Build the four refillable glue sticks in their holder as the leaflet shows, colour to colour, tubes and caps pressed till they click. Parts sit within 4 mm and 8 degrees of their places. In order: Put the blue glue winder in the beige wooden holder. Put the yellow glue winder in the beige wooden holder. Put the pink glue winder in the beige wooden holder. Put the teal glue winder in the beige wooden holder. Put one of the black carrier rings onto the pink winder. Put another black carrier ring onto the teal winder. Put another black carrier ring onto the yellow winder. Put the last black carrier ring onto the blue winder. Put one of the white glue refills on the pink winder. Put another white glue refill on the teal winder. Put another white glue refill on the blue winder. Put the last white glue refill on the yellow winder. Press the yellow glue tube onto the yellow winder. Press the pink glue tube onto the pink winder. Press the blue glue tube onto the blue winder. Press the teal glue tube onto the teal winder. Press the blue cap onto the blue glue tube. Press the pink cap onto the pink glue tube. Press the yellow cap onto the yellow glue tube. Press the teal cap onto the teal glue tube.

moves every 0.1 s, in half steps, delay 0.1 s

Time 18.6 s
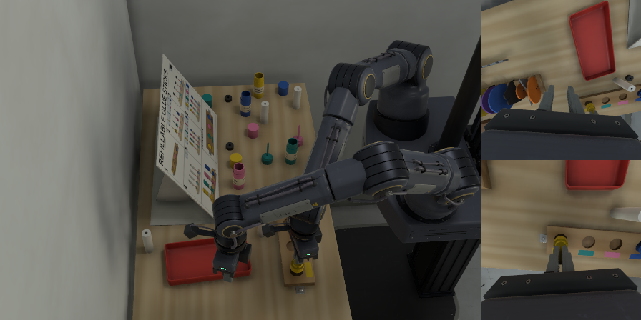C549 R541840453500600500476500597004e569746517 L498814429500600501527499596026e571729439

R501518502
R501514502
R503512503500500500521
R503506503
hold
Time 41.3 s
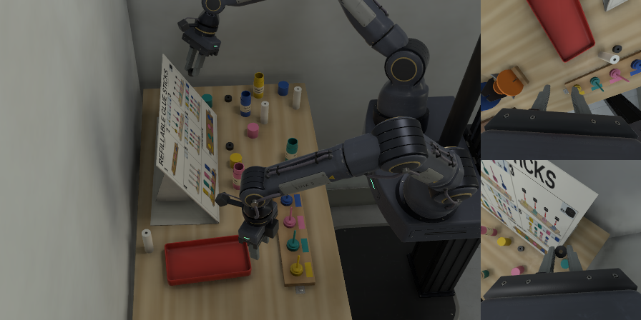C549 R468809595469591471431500572022e562734616 L513816444507600495550501587042e578719444

R560508413500508500500 L441490437497526497500
R560510410500508500500 L454496452497520497500
R561510411500508500500 L471500469497514500500
R560512413499508498500 L486504483498508501500
R560512413499508498500 L496504493
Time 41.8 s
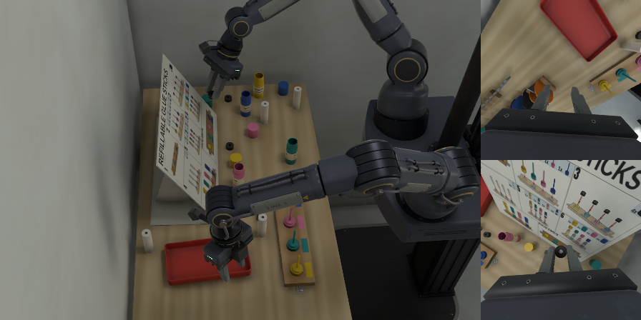C549 R484811571467590474437500578022e570720608 L499814429510599492568499573042e568731441

R561512411500508500500
R560510413500508500500
R560510413500508500500
R560512413502508499500
R560512410500508500500
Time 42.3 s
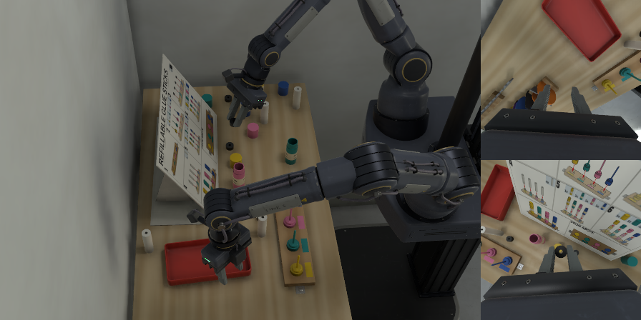C549 R500814547465590476443500582022e573712594 L498814428509599491569500573042e567732441

R560512413500508500500
R560512413500508500500
R561512411500508500500
R561512411500508500500
R560512413500508500500
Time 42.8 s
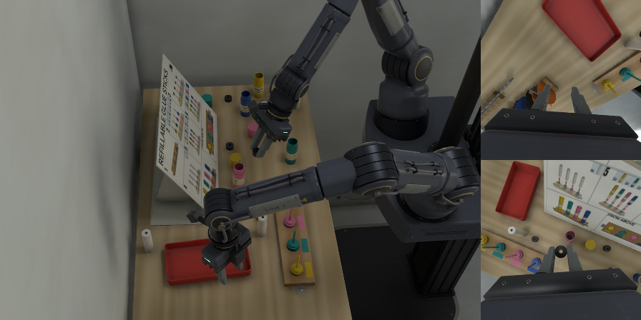C549 R516818522463591479450500587022e578707570 L498814428509599491569500573042e567732441

R561514411500510500500
R560518413500510500500
R556520418500508500500
R548522433498506501500e525518434
R535522449497504500500e517518449
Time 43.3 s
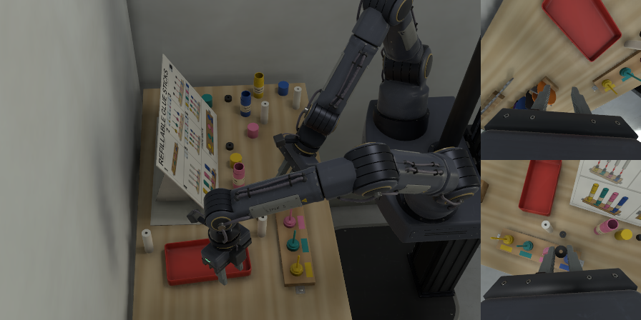C549 R532823498462591483457499590022e589708543 L498814428509599491569500573042e567732441

R524518469499502498500e511514464
R514512486e506510476
R506508495e500508487
R503506497e496506493
Re497504497
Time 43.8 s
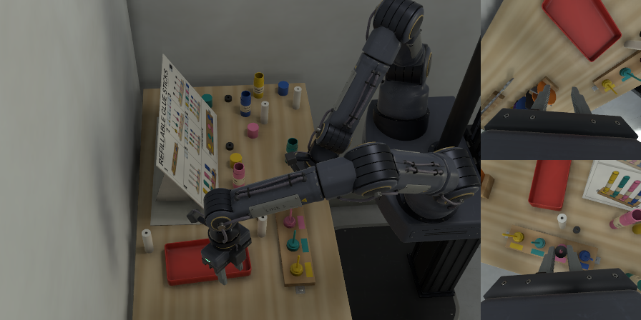C549 R538827490462591483460500591022e592711534 L498814428509599491569500573042e567732441

hold
hold
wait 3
R503500503 L501496504
R502500506
R502500506 L501498504
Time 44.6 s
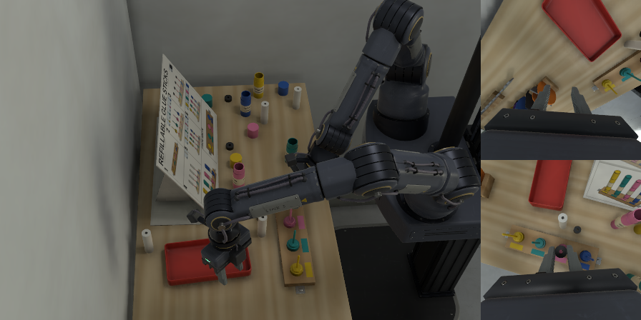C549 R538828489462591483459500591022e592712534 L498814428509599491569500573042e567732441

L503498503
hold
hold
R501510502
R501524502
R501532502
